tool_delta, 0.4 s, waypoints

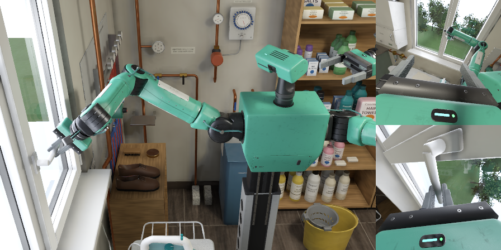R -433 764 1081, -74 66 9, -66 -75 8, 17. L 459 523 1167, -93 19 -31, -32 -2 95, 110. Camera 2320, 0 52 85, 100 0 0

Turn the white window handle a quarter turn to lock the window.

R507478522507523527483 L501501502500500500500
